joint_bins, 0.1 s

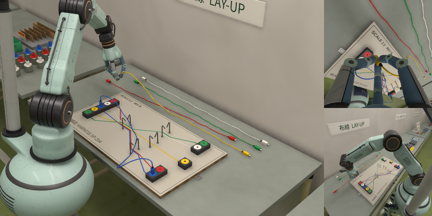R joints -36 32 88 -20 58 119, 463 269 128, 9 -21 -97, 30 -93 23, 9, tips 0 -13 144, 11 5 146, -11 6 146. Torso joints 291. Base. Camera -582 -1177 1044, 57 63 -52, 73 -68 -1

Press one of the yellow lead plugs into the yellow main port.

117 120 145 114 128 140 1 128 128 128 128 128 128 128 128 128 128 128 128 128
